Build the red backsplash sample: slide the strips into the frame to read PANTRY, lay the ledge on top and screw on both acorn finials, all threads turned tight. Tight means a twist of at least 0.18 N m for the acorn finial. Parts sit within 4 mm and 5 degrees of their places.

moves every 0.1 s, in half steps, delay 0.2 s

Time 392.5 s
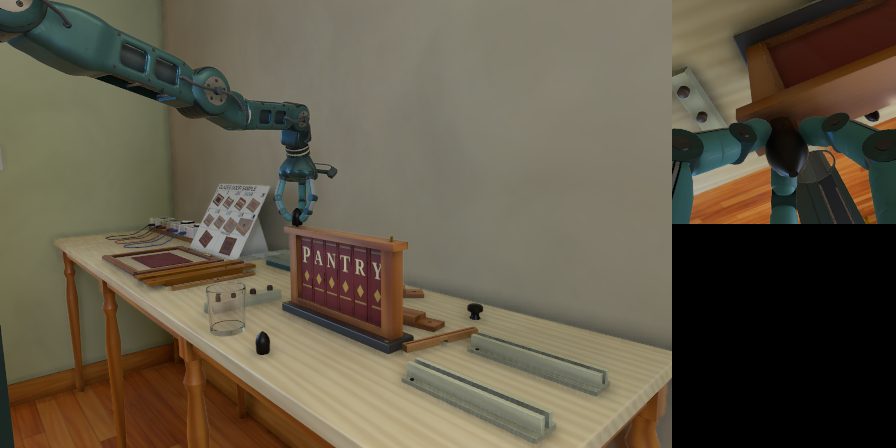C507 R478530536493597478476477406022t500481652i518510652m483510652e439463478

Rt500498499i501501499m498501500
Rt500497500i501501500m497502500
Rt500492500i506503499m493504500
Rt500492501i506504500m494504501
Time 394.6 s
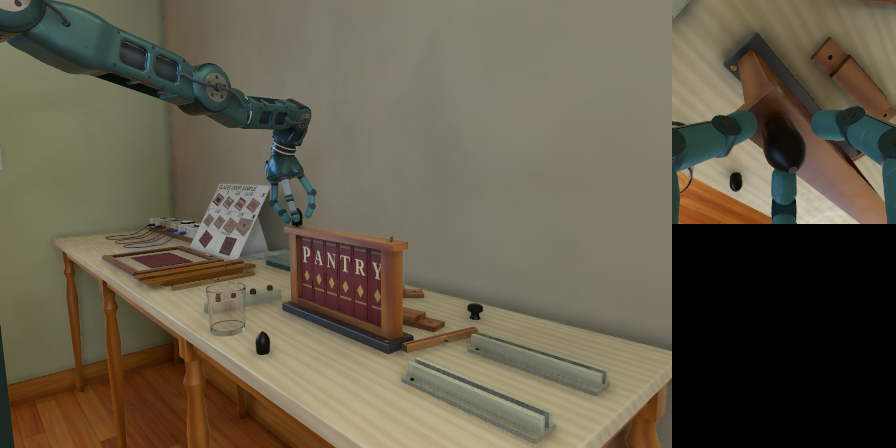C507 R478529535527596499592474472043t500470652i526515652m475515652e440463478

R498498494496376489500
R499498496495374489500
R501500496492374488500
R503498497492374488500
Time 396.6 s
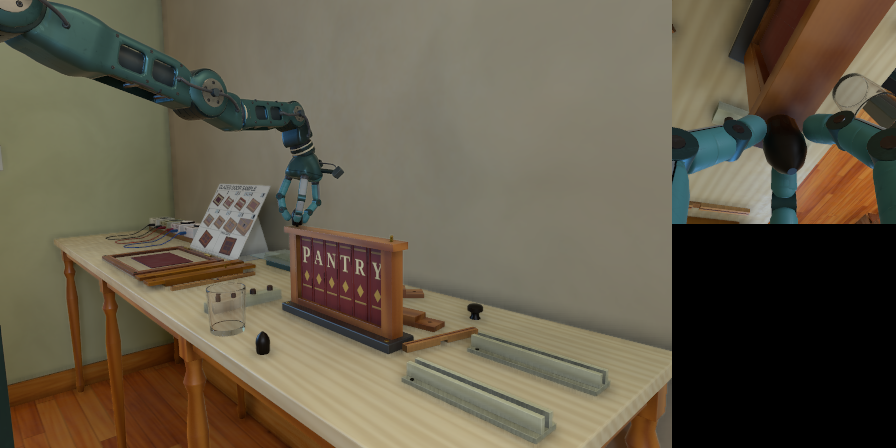C507 R478529536483597484428477434027t500478653i519511653m482511653e438464479

Rt500510494i487493492m512493492
R500500500
Rt500508496i491495495m508495495
R500498500502518499500
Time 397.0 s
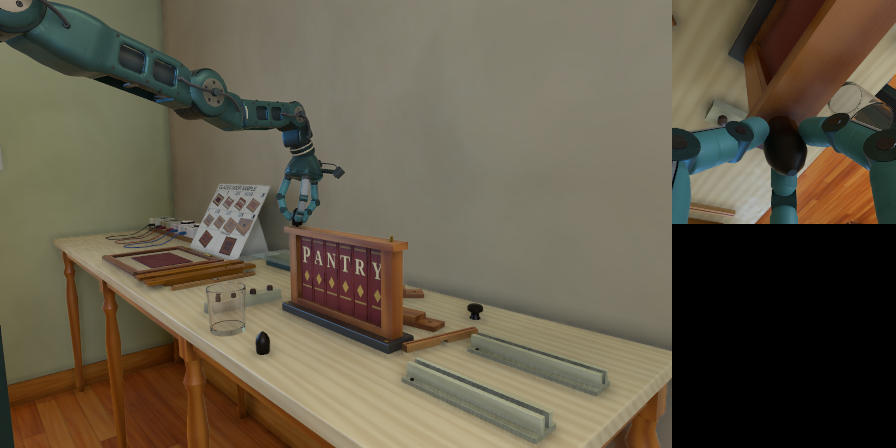C507 R478529535483597484431477432023t500479652i517510651m483510651e438463479

R499498498502548499500t500507497
R501498496502580499500
R501498496502606499500
R498498494504622501500t500509496i490494495m511494495
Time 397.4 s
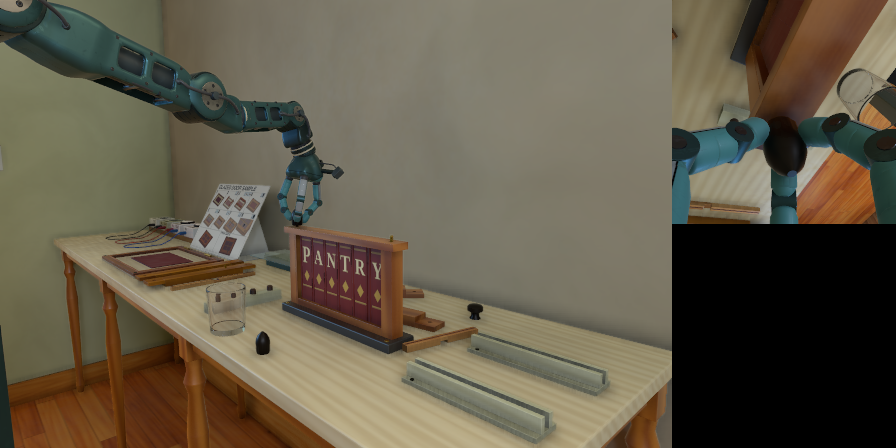C507 R478530535480597491413478455023t500480652i517510651m483510651e437465479

R498498494506626500500t500510495i488493494m512492494
R496498495508626500500t500512495i487492493m514492493
R496498495509626501500t500511495
R494498495509626503500
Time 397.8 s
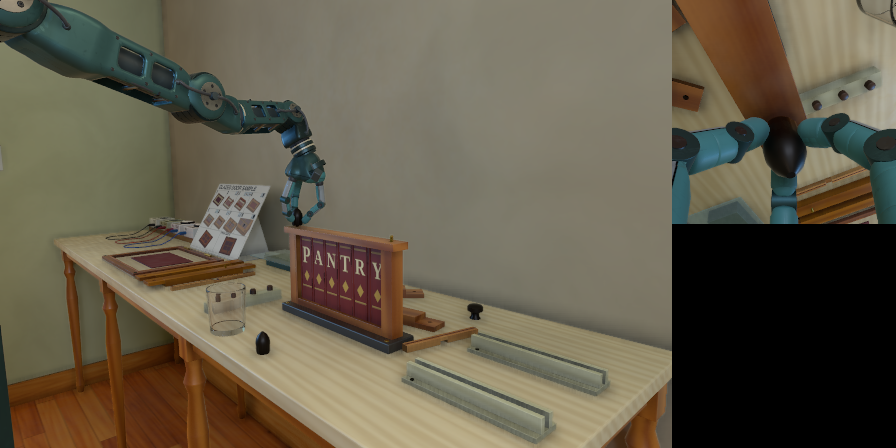C507 R478530535480597510406478526023t500480651i517510651m483510651e437465479

R494498495510626505500i488493494m514491492
R495498497510626505500
R495498497511626507500
R493498498511624509500
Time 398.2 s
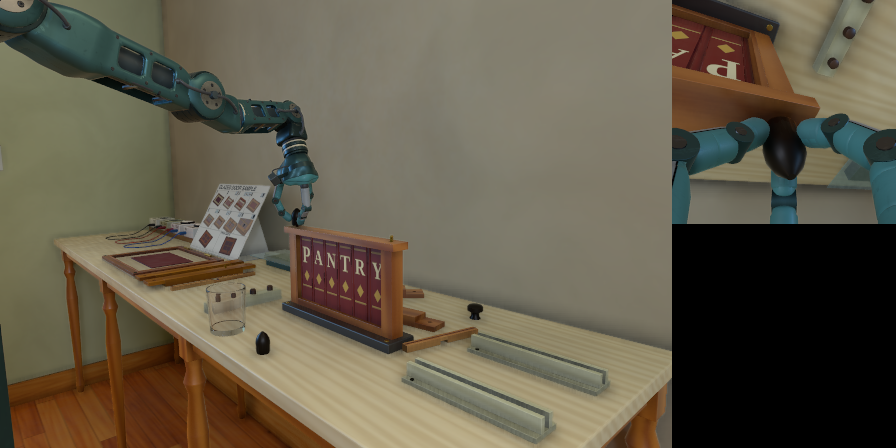C507 R478530535496596529462472588022t500480651i517510651m483510651e436465480

R494498500511624509500
R494498502510624512500
R496498501508626512500
R497498503508626512500
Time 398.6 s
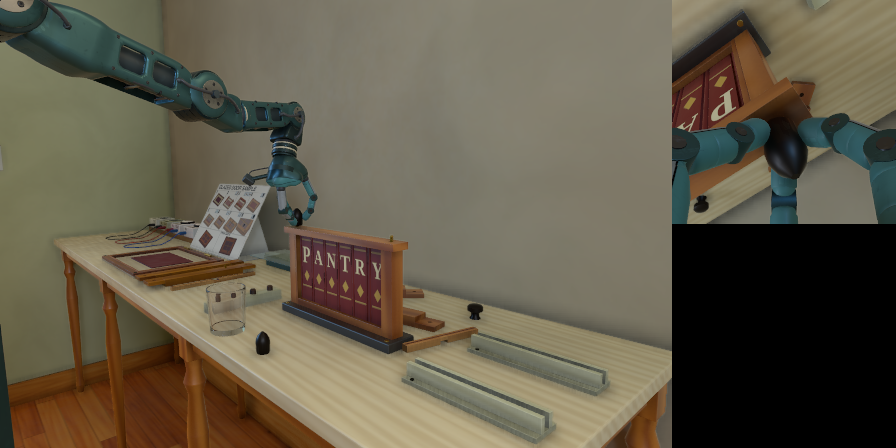C507 R478530535518594529544466583023t500480651i517510651m483510652e437464479

R497496505506626513500
R499496504506626513500i486492492m514491492
R499496504505626511500
R499496504503626510500
